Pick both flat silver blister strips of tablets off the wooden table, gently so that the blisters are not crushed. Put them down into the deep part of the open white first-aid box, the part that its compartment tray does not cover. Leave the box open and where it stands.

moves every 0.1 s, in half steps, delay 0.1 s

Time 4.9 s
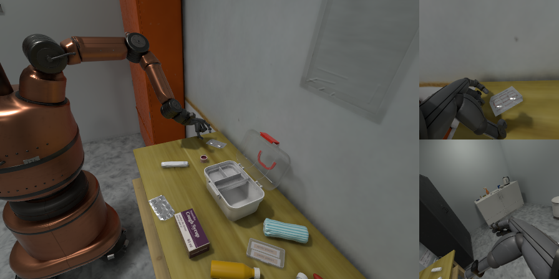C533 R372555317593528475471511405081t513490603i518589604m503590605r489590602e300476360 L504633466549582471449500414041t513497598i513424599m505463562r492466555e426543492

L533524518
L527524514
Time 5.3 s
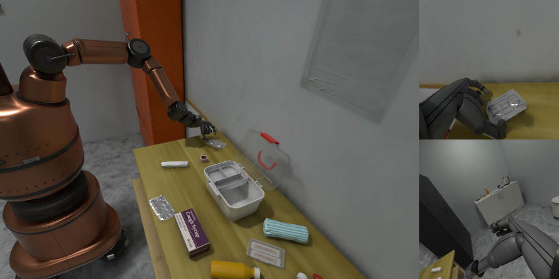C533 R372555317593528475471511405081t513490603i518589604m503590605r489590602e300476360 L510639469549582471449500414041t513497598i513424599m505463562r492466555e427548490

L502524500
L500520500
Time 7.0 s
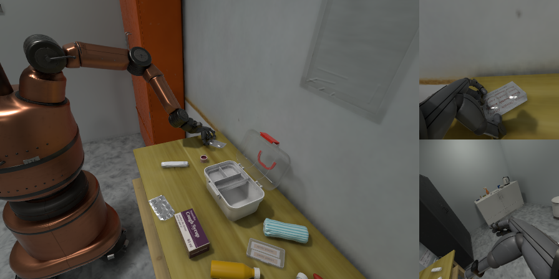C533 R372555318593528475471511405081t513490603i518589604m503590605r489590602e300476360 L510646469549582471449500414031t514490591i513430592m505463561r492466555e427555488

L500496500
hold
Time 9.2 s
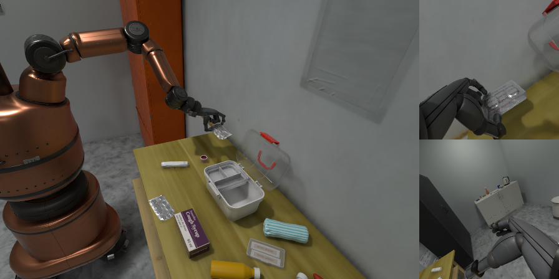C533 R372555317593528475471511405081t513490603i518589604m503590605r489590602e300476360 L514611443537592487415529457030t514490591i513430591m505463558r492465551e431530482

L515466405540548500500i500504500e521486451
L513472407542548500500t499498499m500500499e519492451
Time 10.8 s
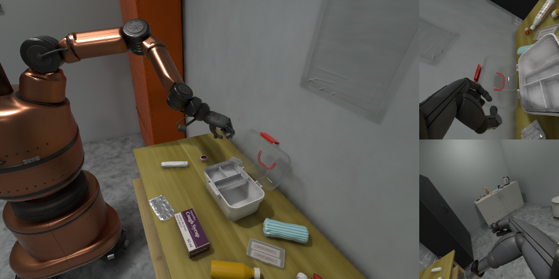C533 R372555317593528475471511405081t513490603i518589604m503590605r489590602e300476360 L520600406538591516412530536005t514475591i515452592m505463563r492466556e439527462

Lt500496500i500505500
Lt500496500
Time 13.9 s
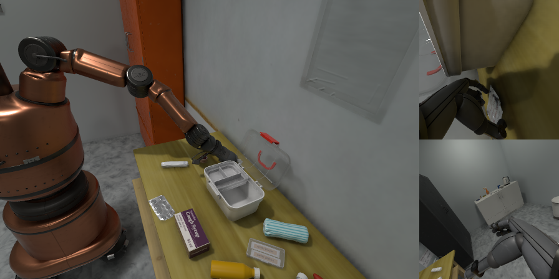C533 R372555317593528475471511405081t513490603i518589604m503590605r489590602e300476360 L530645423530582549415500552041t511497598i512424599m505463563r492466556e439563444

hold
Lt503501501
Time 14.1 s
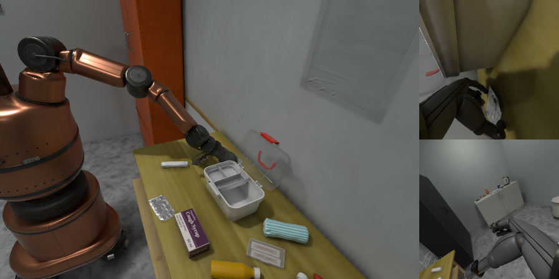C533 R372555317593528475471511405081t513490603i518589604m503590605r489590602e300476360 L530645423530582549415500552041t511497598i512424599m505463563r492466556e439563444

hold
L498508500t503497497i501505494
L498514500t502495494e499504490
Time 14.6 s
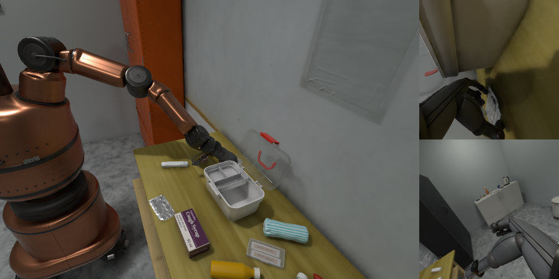C533 R372555318593528475471511405081t513490603i518589604m503590605r489590602e300476360 L530645423530582549415500552037t509495595i513428594m505463563r492466556e439563443

Lt504494498i501505499
Lt503497499i501503499
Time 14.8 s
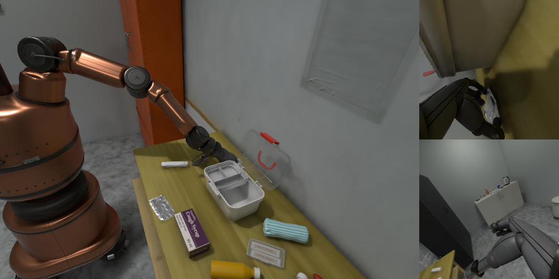C533 R372555317593528475471511405081t513490603i518589604m503590605r489590602e300476360 L530646423530582549415500552033t510492592i512429592m505463563r492466556e439563442

Lm500500499r500500499
L496504500i500503500m500500497r500500498
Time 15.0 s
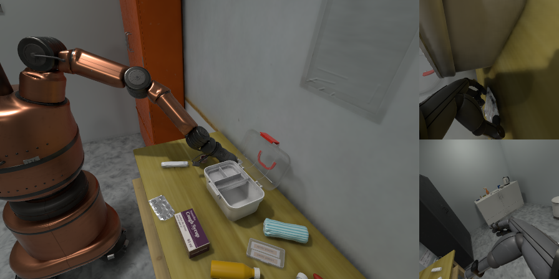C533 R372555318593528475471511405081t513490603i518589604m503590605r489590602e300476360 L530646423530582549415500552031t511490591i513430591m505463563r492466556e439563442

L498498500r500500497
Lm500500497
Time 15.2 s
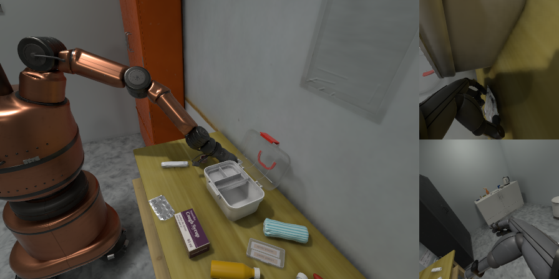C533 R372555317593528475471511405081t513490603i518589604m503590605r489590602e300476360 L530646423530582549415500552031t511490591i513430591m505463561r492466554e439562442

L498498500t501498500m500500497r500500498e497504510
L498498500e497506512
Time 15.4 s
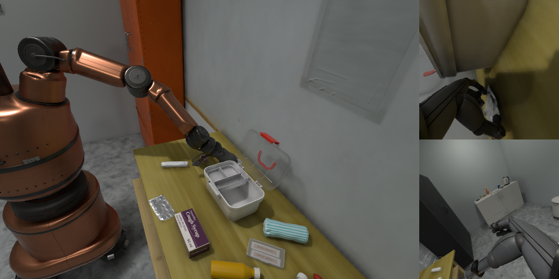C533 R372555317593528475471511405081t513490603i518589604m503590605r489590602e300476360 L530646422530582549415500552031t513490591i513430592m505463559r492466553e439563443

L500498502e498504508
hold
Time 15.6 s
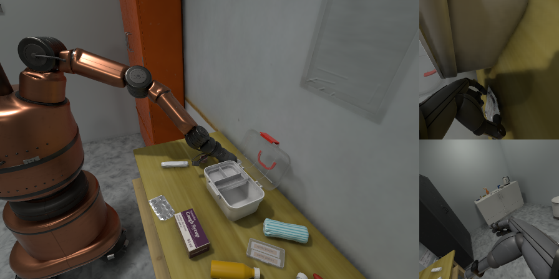C533 R372555317593528475471511405081t513490603i518589604m503590605r489590602e300476360 L530646422530582549415500552031t513490591i513430592m505463558r492466552e439563443

L500496500
L500496500
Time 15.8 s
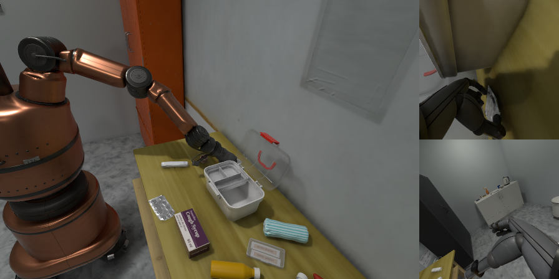C533 R372555317593528475471511405081t513490603i518589604m503590605r489590602e300476360 L530646423530582549415500552031t513490591i513430592m505463557r492466552e439563444

L500496500t499498500r500499499
L500496500
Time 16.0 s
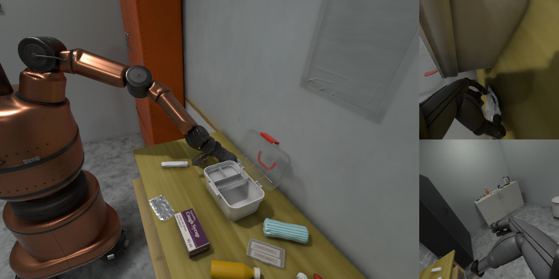C533 R372555317593528475471511405081t513490603i518589604m503590605r489590602e300476360 L530645423530582549415500552031t513490591i513431592m505463557r492466552e439563444

L500494502e499500510
L498488506e501496520
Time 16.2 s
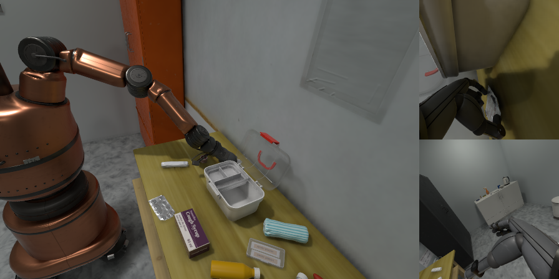C533 R372555317593528475471511405081t513490603i518589604m503590605r489590602e300476360 L530645422530582549415500552031t512490591i513431592m505463557r492465551e439563445

L493484512e502488528
L491480518
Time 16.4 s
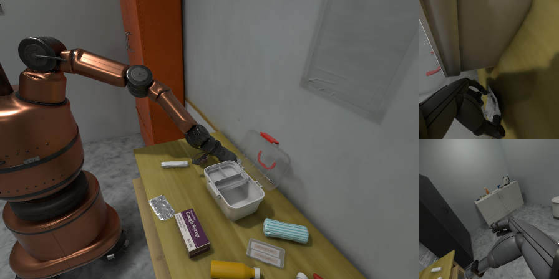C533 R372555317593528475471511405081t513490603i518589604m503590605r489590602e300476360 L529643423530582549415500552031t512490591i513431592m505463557r492465551e439562448

L487482523
L482482529496500500500
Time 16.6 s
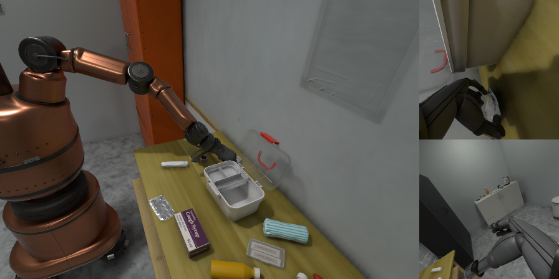C533 R372555317593528475471511405081t513490603i518589604m503590605r489590602e300476360 L528641425530582549415500552031t512490591i513431592m505463557r492465551e439559452

L476476531490498501500
L467462514484496501500
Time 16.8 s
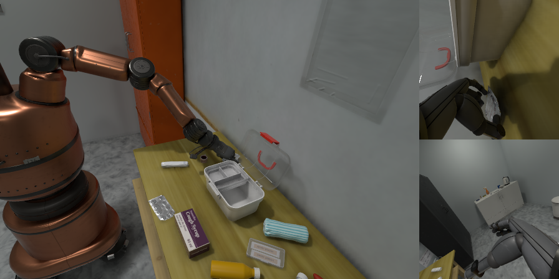C533 R372555317593528475471511405081t513490603i518589604m503590605r489590602e300476360 L527640428530582548415501552031t512490591i513431592m505463557r492465551e439557455

L460448490480496501500
L458438462472494502500
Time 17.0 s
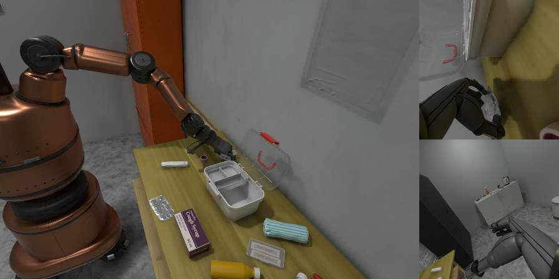C533 R372555318593528475471511405081t513490603i518589604m503590605r489590602e300476360 L522635429529586542414504551031t512490591i513431592m505463557r492465551e439550465

L459432440464492504500
L464430426458490504500e495458522
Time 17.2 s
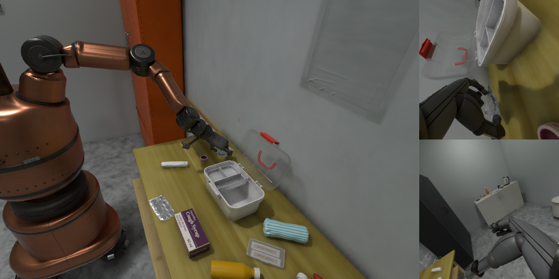C533 R372555318593528475471511405081t513490603i518589604m503590605r489590602e300476360 L519630426528589535413508549031t512490591i513431592m505463557r492465551e438547467

L470432418454490503500
L483436409452488503500
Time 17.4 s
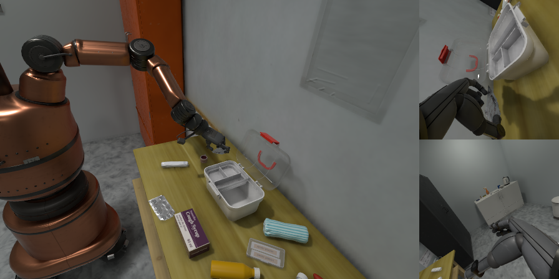C533 R372555318593528475471511405081t513490603i518589604m503590605r489590602e300476360 L515622417526594522411514543031t512490591i513431592m505463557r492465551e438543470

L497444404450488503500
L517454401450490503500
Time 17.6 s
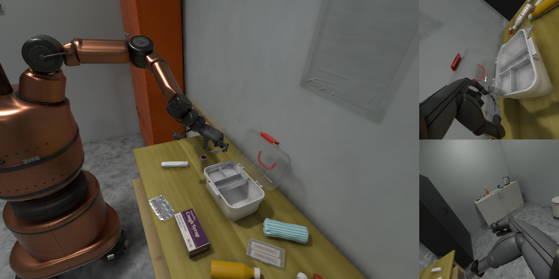C533 R372555318593528475471511405081t513490603i518589604m503590605r489590602e300476360 L513614404524597501409522534031t512490591i513431592m505463557r492465551e438543469

L533466402452490503500e513526453
L543476402454490503500e518524431
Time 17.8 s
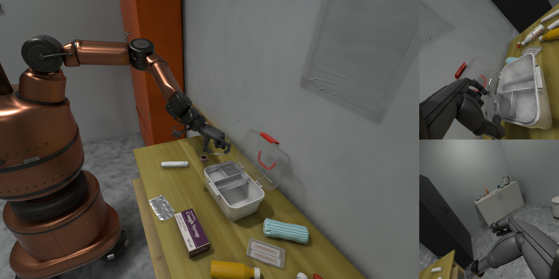C533 R372555318593528475471511405081t513490603i518589604m503590605r489590602e300476360 L515609392523596484407526526031t512490591i513431592m505463557r492465551e439545464

L549482409460490504500e514522423
L548488421468492502500e508522422
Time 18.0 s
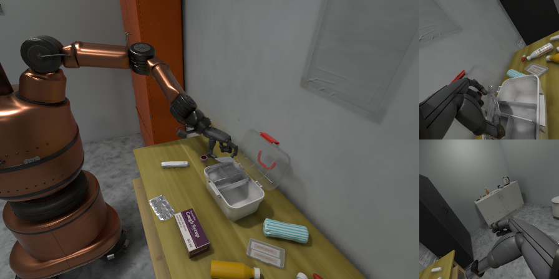C533 R372555318593528475471511405081t513490603i518589604m503590605r489590602e300476360 L519607384522593472406528520031t512490591i513431592m505463557r492465551e440546460

L542492434476494501500
L531504452482496499500
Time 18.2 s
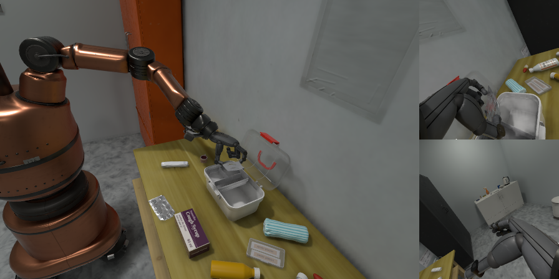C533 R372555317593528475471511405081t513490603i518589604m503590605r489590602e300476360 L524606375522589461405529513031t512490591i513431592m505463557r492465551e441549452

L520512465488498499500
L511508483494498500500
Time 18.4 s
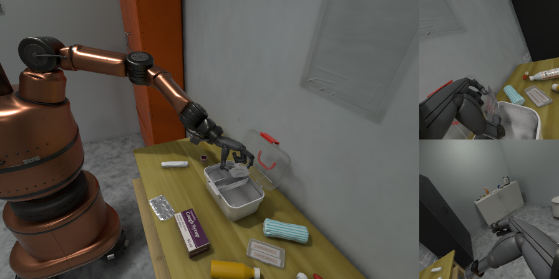C533 R372555317593528475471511405081t513490603i518589604m503590605r489590602e300476360 L528606369522587455405529509031t512490591i513431592m505463557r492465551e441552445

hold
hold
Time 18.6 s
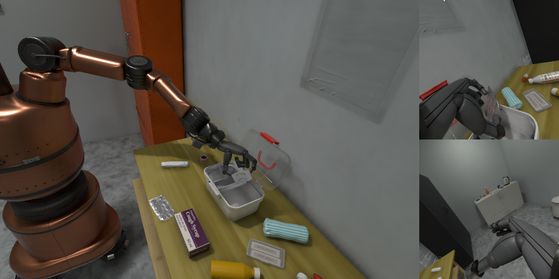C533 R372555317593528475471511405081t513490603i518589604m503590605r489590602e300476360 L529607366523585453405530508031t512490591i513431592m505463557r492465551e441554441

hold
L500528500
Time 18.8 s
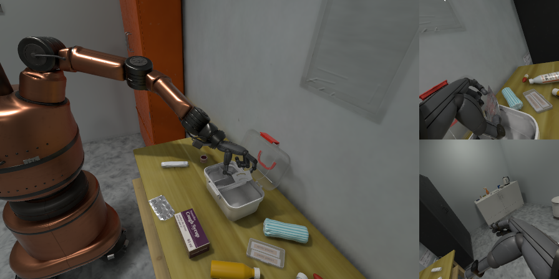C533 R372555318593528475471511405081t513490603i518589604m503590605r489590602e300476360 L529607366523585453405530508031t512490591i513431592m505463557r492465551e441554441

L500556498
L498564496498500500500e492534471
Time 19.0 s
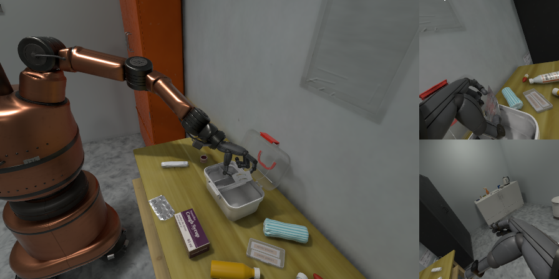C533 R372555318593528475471511405081t513490603i518589604m503590605r489590602e300476360 L529609366523585453405530508031t512490591i513431592m505463557r492465551e441555440

L498556498e494518468
L498546500e496506466
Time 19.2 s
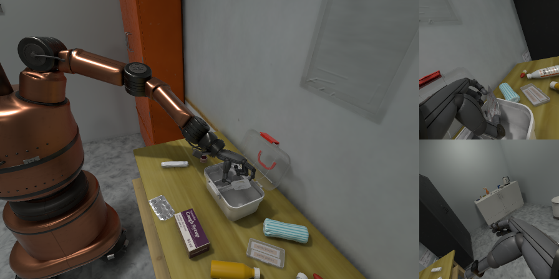C533 R372555317593528475471511405081t513490603i518589604m503590605r489590602e300476360 L529618366523585453405530507031t512490591i513431592m505463557r492465551e439560436

L500538500e494504466
L500532500e494504466
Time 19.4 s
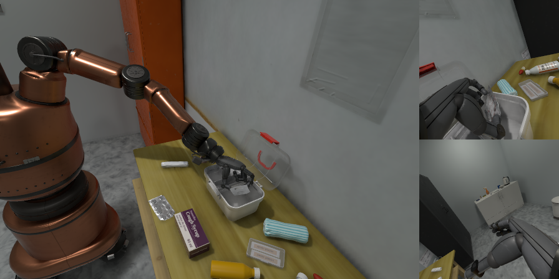C533 R372555318593528475471511405081t513490603i518589604m503590605r489590602e300476360 L529623366523585452405530507031t512490591i513431592m505463557r492465551e439560432

L500526500e492502469
L500518502500500502500e495502476
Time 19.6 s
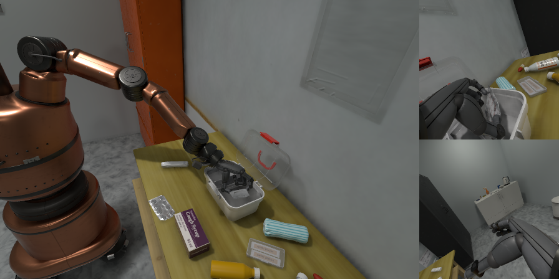C533 R372555317593528475471511405081t513490603i518589604m503590605r489590602e300476360 L529627366523585453405530508031t512490591i513431592m505463557r492465551e438561428

L498512502t500499500i501502500e497500484
L498506502i500501500e498498492
